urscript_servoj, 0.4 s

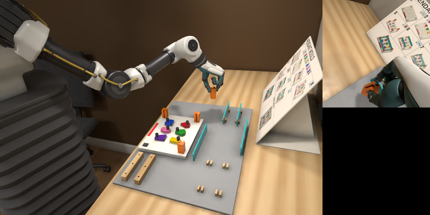R joints 37 13 64 -10 -72 36, 610 -412 104, 0 0 -100, 76 -65 0, 6, tips 15 31 124, 16 61 125, 7 44 69, -10 41 61, -21 40 55. Torso joints 440. Base. Camera -185 -914 559, 60 63 -49, 68 -73 -10
servoj([0.6538, 0.2352, 1.1203, -0.1809, -1.2487, 0.6296])
rq_move(239)
set_thumb([0.015, 0.031, 0.124])
set_index([0.016, 0.061, 0.125])
set_middle([0.007, 0.044, 0.069])
set_ring([-0.010, 0.041, 0.061])
set_little([-0.021, 0.040, 0.055])
set_torso([0.440])
set_base([0.000, 0.000, 0.0000])

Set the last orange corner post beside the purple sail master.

servoj([0.3904, 0.2695, 1.6164, -0.2001, -1.5487, 0.7496])
rq_move(255)
set_thumb([0.017, 0.044, 0.120])
set_index([0.018, 0.048, 0.121])
set_middle([0.007, 0.044, 0.065])
set_ring([-0.010, 0.042, 0.057])
set_little([-0.021, 0.041, 0.053])
set_base([0.000, 0.000, 0.0002])
